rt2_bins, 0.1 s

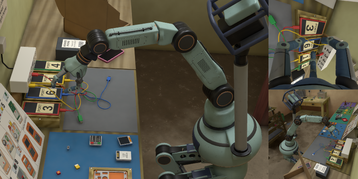R 691 135 160, 57 3 -82, 78 -33 53, 50, tips 0 -33 147, 29 17 146, -29 16 147. Base. Camera 556 1529 1227, -9 -79 -61, -99 5 9

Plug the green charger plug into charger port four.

0 123 130 126 117 137 147 165 128 128 128 128 128 128 128 128 128 128 128 128
